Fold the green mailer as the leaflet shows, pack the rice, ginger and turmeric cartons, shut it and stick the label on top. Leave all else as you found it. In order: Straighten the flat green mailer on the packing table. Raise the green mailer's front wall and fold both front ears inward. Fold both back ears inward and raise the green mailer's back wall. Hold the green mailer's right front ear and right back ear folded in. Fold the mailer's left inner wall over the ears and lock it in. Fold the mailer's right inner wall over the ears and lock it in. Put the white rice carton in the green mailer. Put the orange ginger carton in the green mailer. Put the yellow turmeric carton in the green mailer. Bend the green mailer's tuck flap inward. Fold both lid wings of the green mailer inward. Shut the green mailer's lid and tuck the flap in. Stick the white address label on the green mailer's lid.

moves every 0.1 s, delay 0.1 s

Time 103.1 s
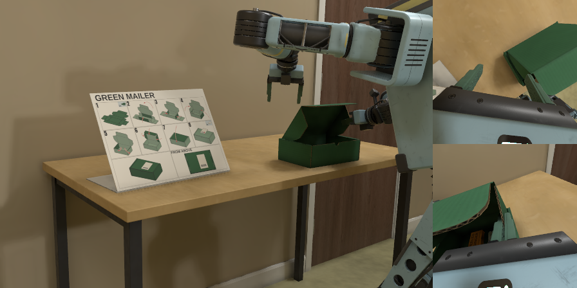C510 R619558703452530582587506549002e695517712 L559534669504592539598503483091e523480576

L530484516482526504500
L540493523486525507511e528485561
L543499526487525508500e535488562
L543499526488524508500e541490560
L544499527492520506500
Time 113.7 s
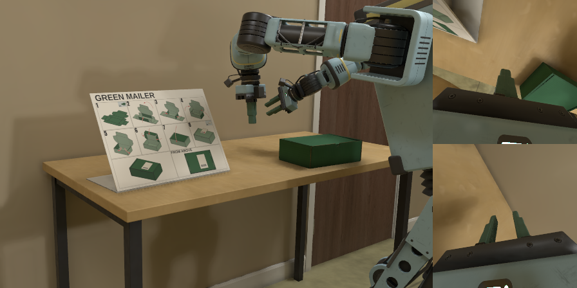C510 R544552748427551544488426566034e659491728 L527554656508599493564500577000e526482587

B520516574
B519515571
B517514565
B515513557
B512510547
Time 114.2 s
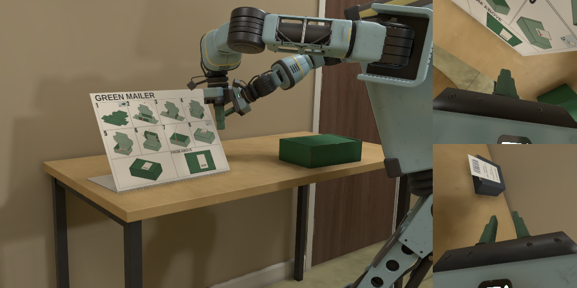C510 R494552714418551524471426560034e609491725 L502554620509599496541500591000e519482553

R501499500 B509507536
B506505523
B503502509
hold
hold
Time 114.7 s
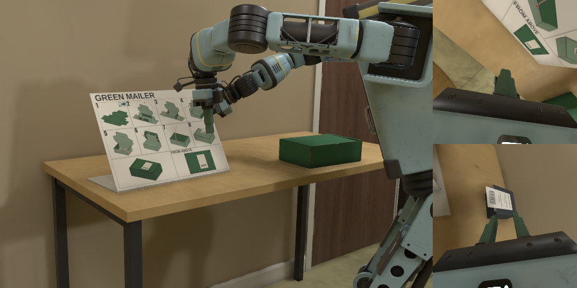C510 R479551698416551516465426557034e589491719 L496554606510599497532500595000e519482538

hold
hold
hold
R483504490500501500500
R466510480500502500500
